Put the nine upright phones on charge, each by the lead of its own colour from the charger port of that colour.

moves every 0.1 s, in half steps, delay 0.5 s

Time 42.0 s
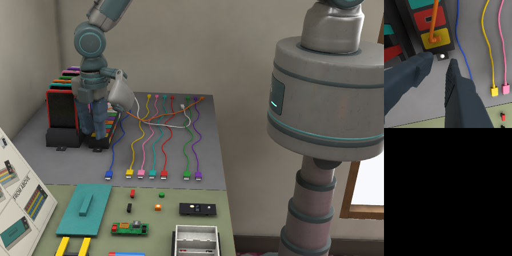C524 R445623511503600502593498463025e504486525

R499500542
R496498528500500500500
R497498514
R500498506
hold
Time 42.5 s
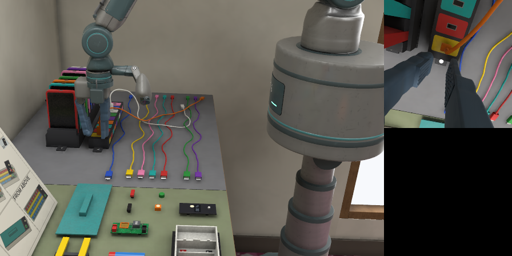C524 R446624516500600500600500502025e504485528

hold
hold
R503496500500500500475
hold
hold
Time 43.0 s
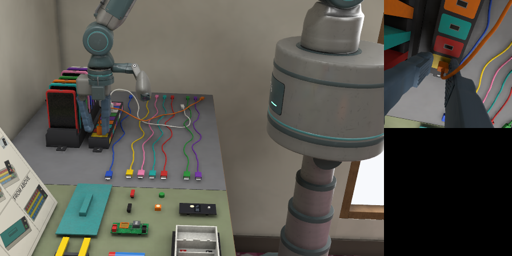C524 R445625523500600500600500502025e503485532

hold
hold
hold
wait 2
R501472501
R503448503
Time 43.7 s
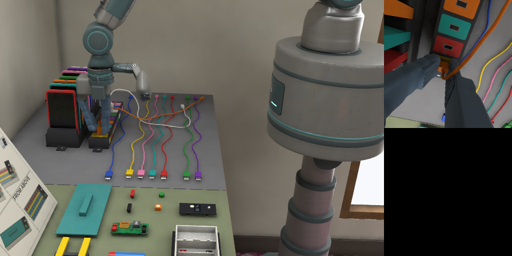C524 R445625523500600500600500502015e503485532

R504428513
R510436529
R514464556503500497500
R516488578
R510506584503500497500
R500512574
R490518553
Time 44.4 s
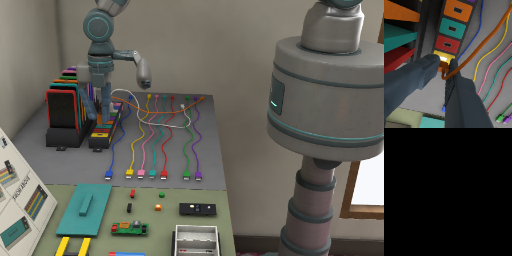C524 R446614525500600500600500502015e507476534

R485520536503500500500
R489514518
hold
hold
hold
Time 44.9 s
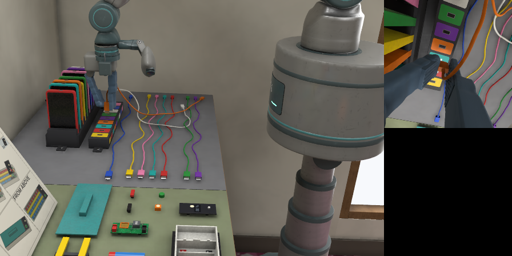C524 R446615543502600501600498502015e506477544

hold
hold
hold
R501496499
hold
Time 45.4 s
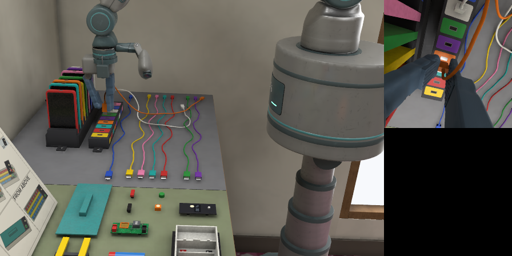C524 R444617545502600502600498502015e505479545

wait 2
R504512499
R506526497499500501500
R506530497
R501520499
R500514500
R503514500
hold
R503504500
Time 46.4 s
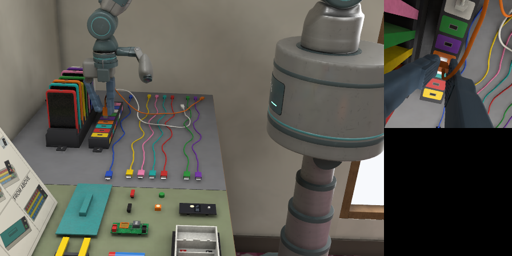C524 R445621545501600502600499502015e504482545

R503504500
hold
R503506500
R503512500
R503520500
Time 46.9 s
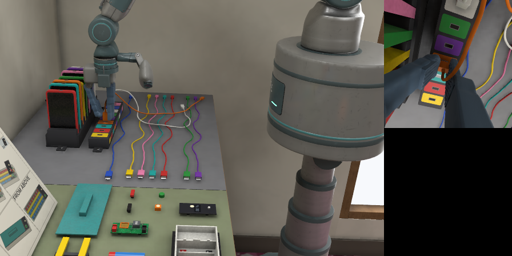C524 R445623545501600502600499502014e503484545

R503526500
R503530500
R503524500
hold
R504512499
R504504499
R506500500
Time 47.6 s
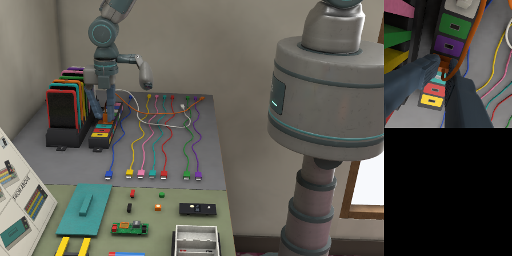C524 R445625545501600502600499502015e502485545

hold
hold
R504500499499500499510
R504500499499500499507
hold
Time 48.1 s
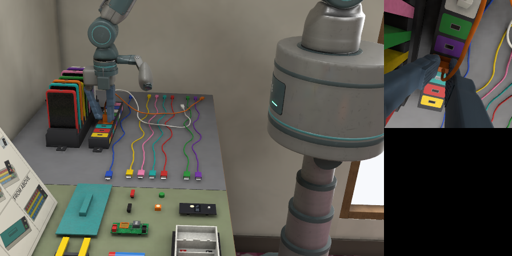C524 R444625545501600502600499502014e502485545

hold
R503496500
R503482500
R503464500
R503440500
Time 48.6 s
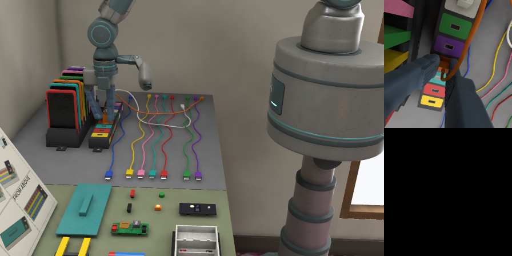C524 R445625545502600501600498502022e502485545

R506426497501504499500
R515430489504522496500
R526448478507544493500
R536470469510564490500
R544484465512576489500
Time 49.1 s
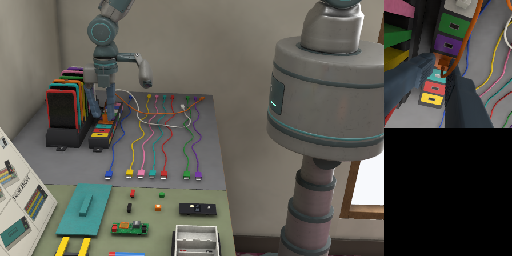C524 R445622545502600501600498502022e503483545

R547490462515580489500
R548492461513582488500
R548492458512582489500
R549494459512582489500
R549494459513582488500
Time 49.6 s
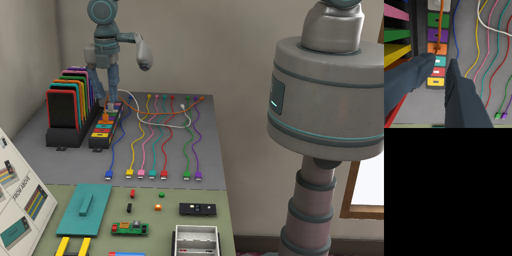C524 R449608541506600505597495475022e508472542

R548496458512582486500
R550496456506580486500
R554498452499576482500
R560500444485574475500
R562502437471572472500
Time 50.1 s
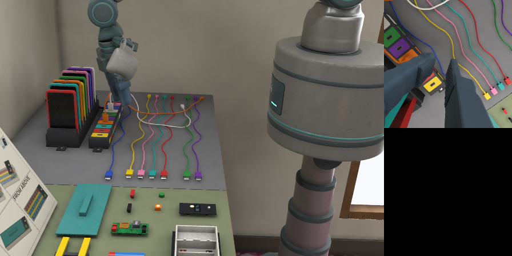C524 R461607531521598507555494416022e510471535

R563504436464570471500
R562504437463570469500
R560504436463570469500
R557504435461570470500
R556506437463570472500
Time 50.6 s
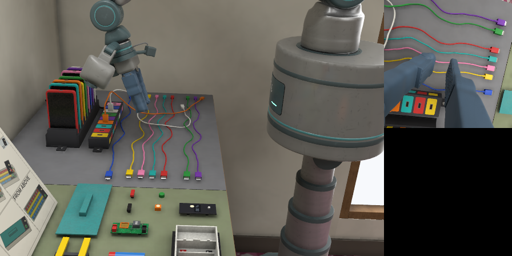C524 R475606518536593490487494401022e509472534

R553508440464570471500
R550514442467562473500
R548524446472552479500
R547540451479540484500
R547552453485530487500
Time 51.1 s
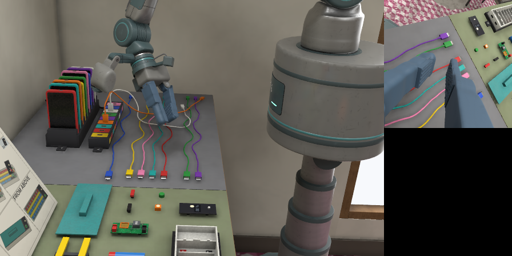C524 R490608502536571440429480433022e506476543

R539550463489522491500
R531538474492516494500
R516520488
R507506496499504499500
hold
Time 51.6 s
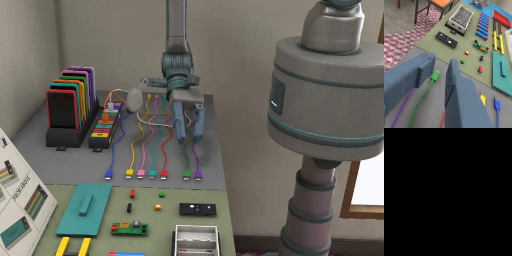C524 R502614487511546412403488482022e501489545

hold
R501512501500504500500
R500526503500508500500
R501528501
R501520501500504500500
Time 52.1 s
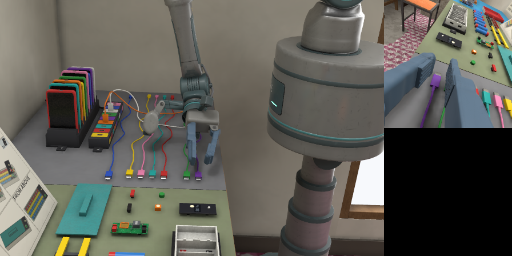C524 R508622482502541409400492495022e497502541

R501514501
R503512500
R501512501
R503510500
R501506501
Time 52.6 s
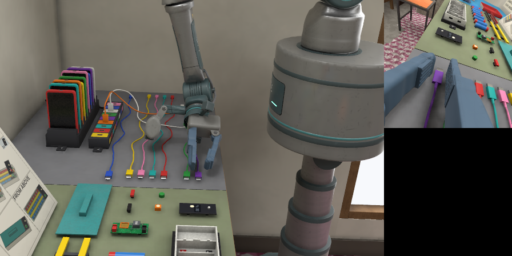C524 R508627482498541409400492499022e497508541

hold
hold
R500500500501500501490
R500500500501500501490
R500500500500500500490
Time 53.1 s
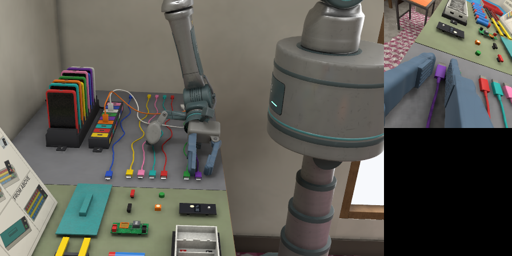C524 R508630482498541409400493499022e496511541

R500500500500500500493
R500500500500500500493
R500500500501500501493
hold
hold
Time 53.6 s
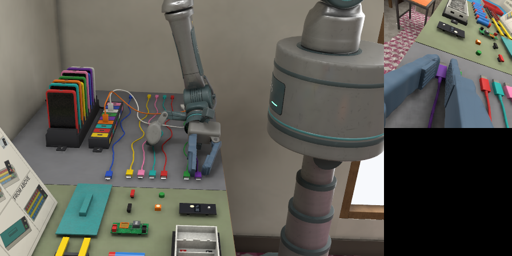C524 R508630482498540409400492499015e496511541

R500474500
R497448503
R487436509511500500500
R471446522525500501500
R445460538548500502500
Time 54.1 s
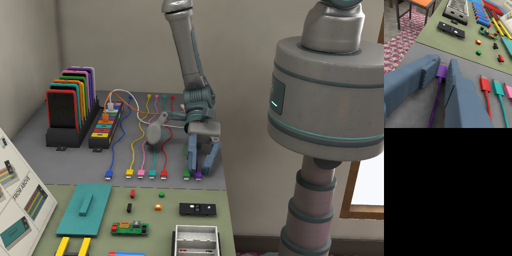C524 R508630482498541409400492499014e496511541

R425472551568500502500
R413476559579500500500
R414476561579502503500
R428480551564502504500
R448484538547502503500
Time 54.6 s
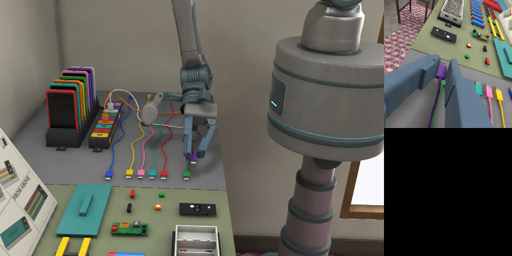C524 R502619486497556417400492498014e501488540

R459488530535500503500
R464488526532500503500
R467488526531500501500
R467488523530502502500
R468490524530502502500
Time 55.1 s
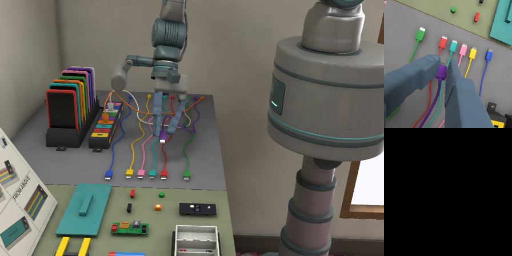C524 R484614498496590457400492494014e513466532

R470492523528500501500
R470492523528500501500
R471490524530500502500
R464490529534502501500
R448494535540502501500
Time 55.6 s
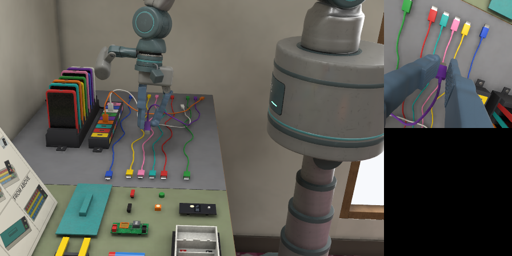C524 R475611504494598483401493493014e517462526

R435500539540502501500
R429508539532500503500
R431514534527500502500
R434520529524500502500
R440522523521500502500
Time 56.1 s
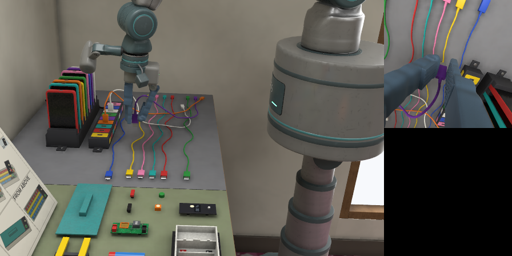C524 R465610510493599510401494492014e518464520

R450520520518500502500
R466514516513500502500
hold
hold
hold
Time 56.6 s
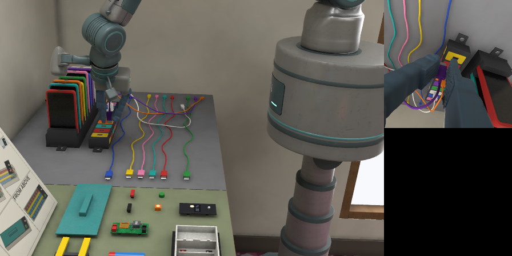C524 R447613518492593535401495491014e511478516

hold
hold
hold
R501498504
hold
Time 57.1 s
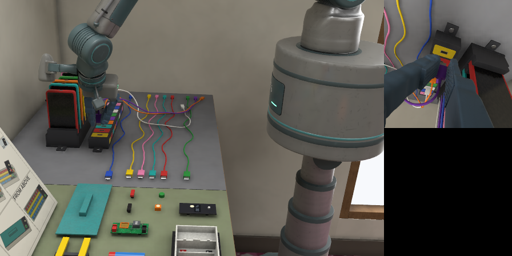C524 R441616520492590542401495490014e507487514

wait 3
R504514502499500499500
R503530500499498499500
R501532501
R501522501
R503514503
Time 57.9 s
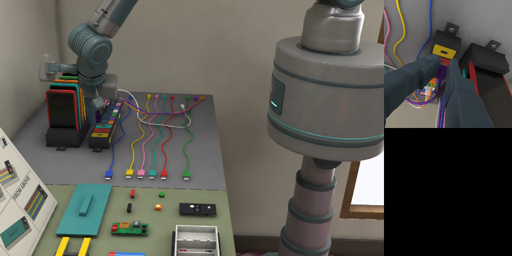C524 R441616520492591542401495490014e507487515

R503512503497500500500
R503510503494500500500
R503510503494500500500
R503514503493500501500
R501516504492500500500
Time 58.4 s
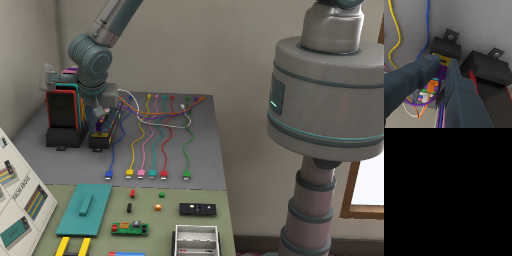C524 R441623520492591541401496490014e505492514

R503514506
hold
hold
hold
R503512503499500501511
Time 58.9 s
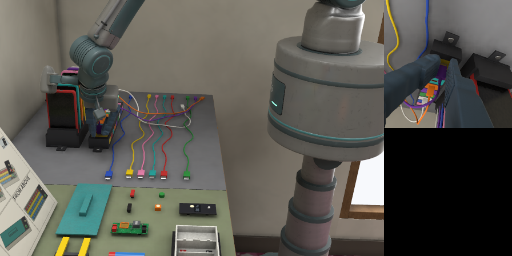C524 R441624520492592537401496490014e505492516

hold
hold
hold
R501502499
R499494487
R500486470497490497500
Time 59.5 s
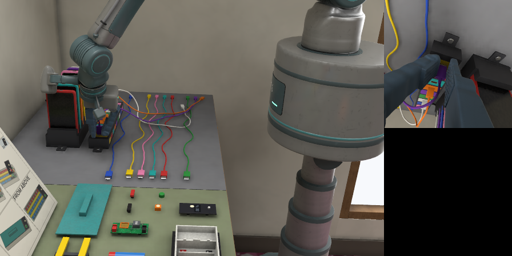C524 R441625520492593536401496490025e504493516

R503478456493476493500
R506476459491458487500
R507482472486440483500
R506490483482428478500
R506494492481426477500
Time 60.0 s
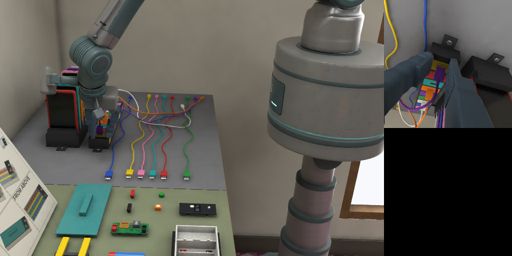C524 R441625518492593536401496490025e505493516

R506494495481426477500
R506492495481426477500
R507494496481424477500
R509496497481424477500
R510498499481424477500
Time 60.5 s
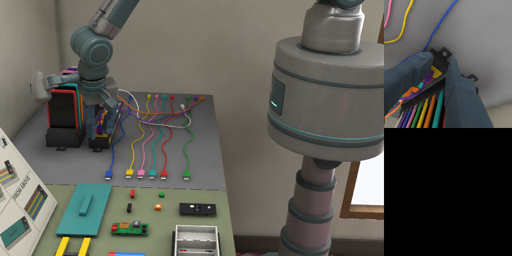C524 R442621510494598520421507440025e506487517

R508496500482424478500
R508498503486424483500
R508500506490422493500
R507500507493420501500
R505500506494420505500
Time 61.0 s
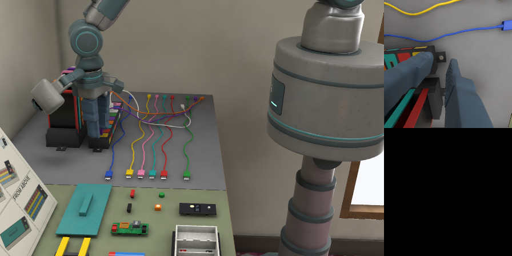C524 R443620508506600504477505403025e504488523

R507502507494420505500
R505504509494420505500
R505504511494420505500
R504502510494420505500
R504502510494422505500
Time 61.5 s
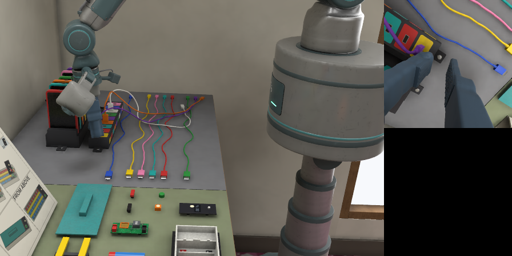C524 R445621509510599503545498411025e503489524

R504502510494424505500
R505504514496432504500
R505504520498446504500
R505504528499466501500
R503502541499486501500
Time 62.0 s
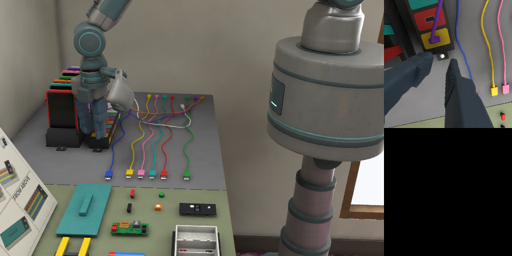C524 R445622511503600502593498463025e504486525

R501502545
R499500537
R498498521
hold
hold
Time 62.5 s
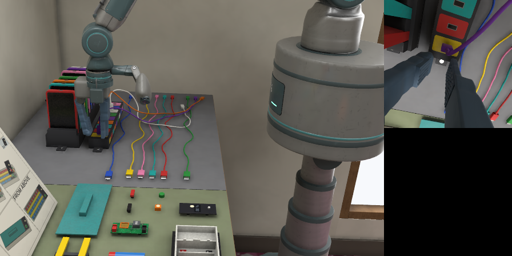C524 R446624516500600500600500502025e504485527

hold
hold
hold
hold
hold
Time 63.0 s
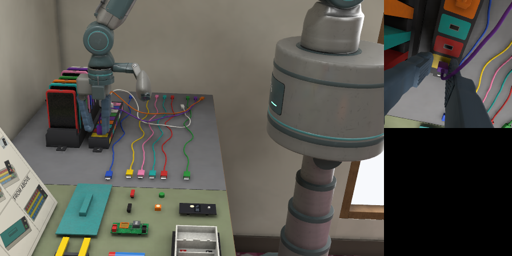C524 R445624523500600500600500502025e503485532

R501496501500500500475
hold
hold
hold
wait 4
R503468500
